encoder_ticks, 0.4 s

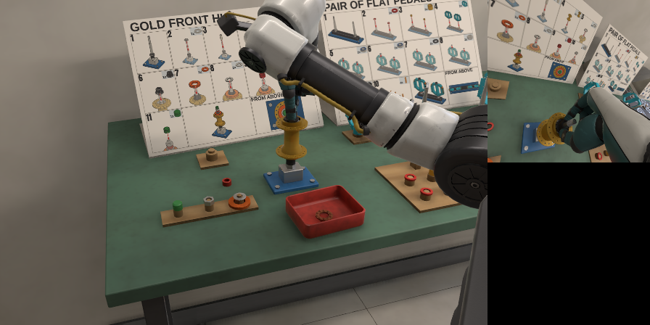R joints 20 18 97 -19 -104 66, 456 -431 143, 1 1 -100, 22 -97 0, 5, tips 14 32 124, 16 59 125, 6 45 62, -10 42 56, -22 42 51. Torso joints 457. Base. Camera 164 245 458, 44 -75 -50, -87 -49 -4
2274,2251,3150,1835,861,2800,5,14,32,124,16,59,125,6,45,62,-10,42,56,-22,42,51,457,0,0,2048

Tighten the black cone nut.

2343,2215,3049,1755,779,2939,0,16,49,119,18,45,119,6,45,62,-11,42,56,-21,42,51,457,0,0,2048
